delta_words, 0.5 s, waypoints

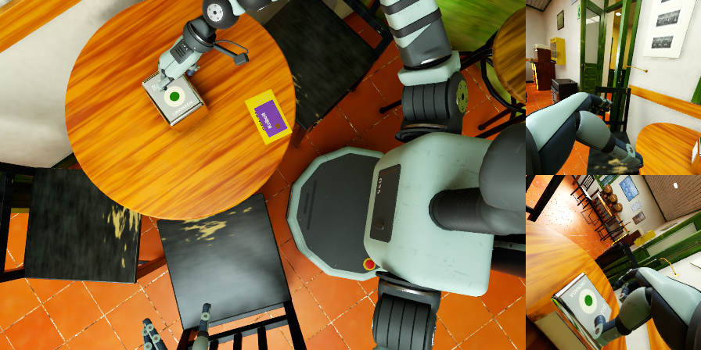R -186 800 282, -26 96 -10, -75 -27 -61, 37, tips 12 5 95, 13 73 96, 5 37 63, -9 34 56. L -142 653 -179, -28 50 82, 96 18 22, 81, tips 13 10 103, 18 -89 104, 3 -89 105, -11 -90 102. Camera 1709, 0 100 9, 100 0 0

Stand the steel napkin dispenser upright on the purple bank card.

R left 11 up 5 away 3 tipleft 1 open 1t501500499i500500500m500500499r500500500 L right 1 tipaway 0
